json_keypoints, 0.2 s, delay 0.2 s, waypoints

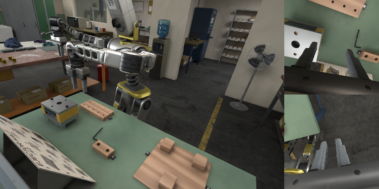R 365 -340 292, 0 0 -100, 23 -97 0, 17. L 420 105 222, 1 0 -100, -33 94 0, 60. Base. Camera 667 821 590, -62 -63 -47, -74 66 9
{"right": {"points": [364.9, -340.3, 411.6, 360.6, -321.7, 291.6, 369.1, -358.1, 291.5]}, "left": {"points": [418.8, 104.3, 341.9, 406.6, 142.0, 221.8, 433.2, 67.1, 221.9]}, "base": [0.0, 0.0, 0.000]}

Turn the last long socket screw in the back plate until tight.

{"right": {"points": [365.1, -340.4, 411.5, 360.5, -321.7, 291.6, 369.1, -358.1, 291.5]}, "left": {"points": [386.9, 114.9, 364.5, 373.4, 152.8, 244.7, 400.2, 77.9, 244.4]}}
